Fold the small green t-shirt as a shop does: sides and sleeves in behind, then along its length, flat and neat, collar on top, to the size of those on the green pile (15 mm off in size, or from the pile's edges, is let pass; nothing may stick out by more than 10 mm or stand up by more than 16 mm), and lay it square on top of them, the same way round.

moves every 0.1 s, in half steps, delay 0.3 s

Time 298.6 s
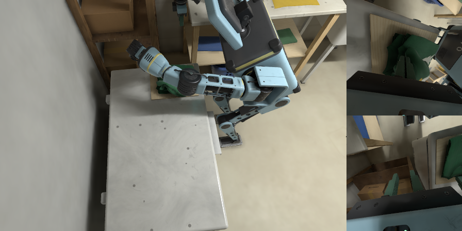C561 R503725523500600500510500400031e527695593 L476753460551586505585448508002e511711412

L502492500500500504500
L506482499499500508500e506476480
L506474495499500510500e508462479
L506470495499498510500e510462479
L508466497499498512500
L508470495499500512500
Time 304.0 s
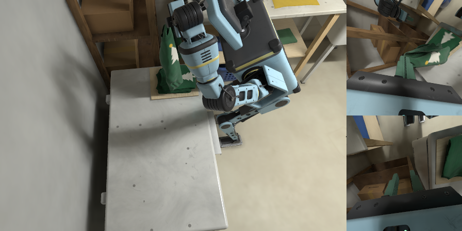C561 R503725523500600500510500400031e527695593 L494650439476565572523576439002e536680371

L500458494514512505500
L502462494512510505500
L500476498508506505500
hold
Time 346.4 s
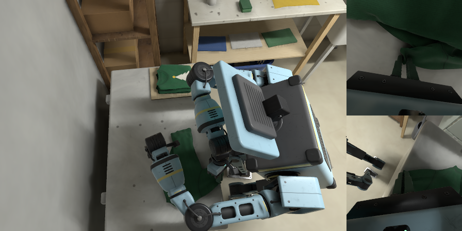C561 R544762314508591459432474431004e522701412 L476767339500600500510500401012e515724274

L501502494
L500502496
hold
hold
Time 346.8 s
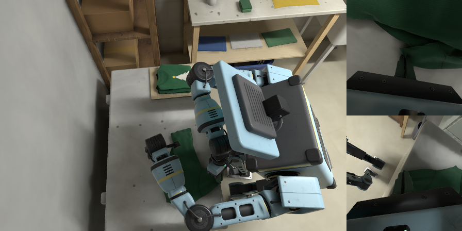C561 R544762314508591459432474431004e522701412 L476767338500600500510500401002e516724273

hold
L496490502500494502500e500486502
L492476503500488502500
L490466503500486504500
L488468503500486504500
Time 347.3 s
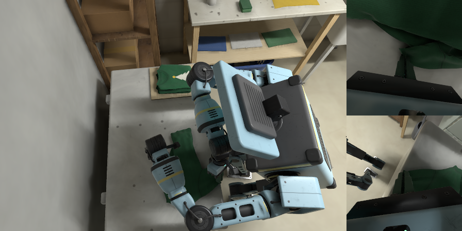C561 R544762314508591459432474431004e522701412 L476767338500600500510500401002e516724272

L484474500501484506500
L478480498501482506500
L469484491501482508500
L463486486501482510500
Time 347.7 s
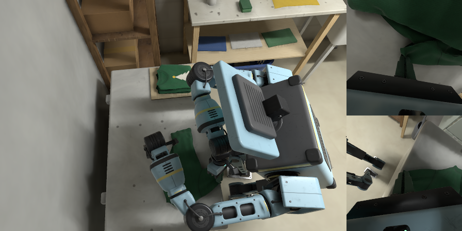C561 R544762314508591459432474431004e522701412 L474761338497600499520500402002e516720274

L458488481501480512500
L452490477501480512500
L450492475501478512500
L453494473501478512500
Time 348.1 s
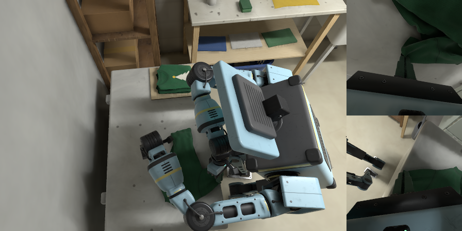C561 R544762314508591459432474431004e522701412 L468758336491600500533503406002e516718274

L459498473503480512500e503492490
L463500470505480513500
L465500466505480513500
L467502466503480512500
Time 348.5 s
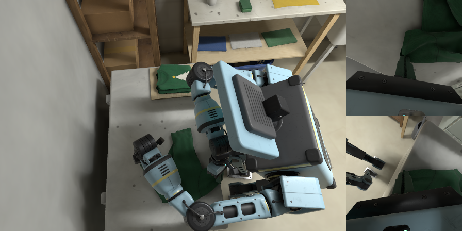C561 R544762314508591459432474431004e522701412 L456756330482598498549507413002e516716274

L472504465503482512500
L476504463505482511500
L480506464505484511500
L484506464503486508500
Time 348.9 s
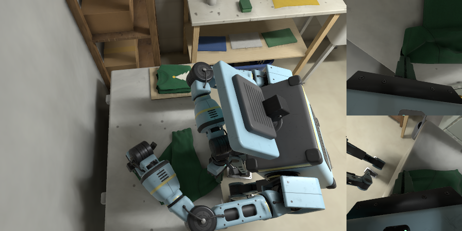C561 R544762314508591459432474431004e522701412 L450756324474596497560514421002e517717271

L486508464503486506500
L489510467503488506500
L491512469503490506500
L493510473504492504500
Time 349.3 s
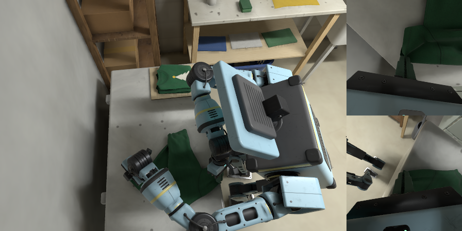C561 R544762314508591459432474431004e522701412 L445757314466594496569522431002e519719264

L496506483
hold
hold
hold
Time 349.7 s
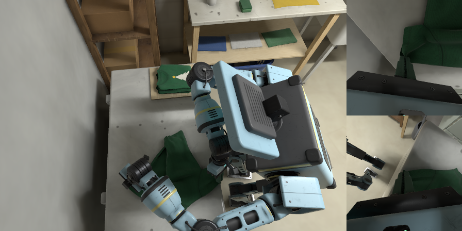C561 R544762314508591459432474431004e522701412 L443759309463593496572526436002e520721260

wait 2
L492498497500500504500e505492494
L485496494499500508500
L483496494499500510500
L485500494499500510500
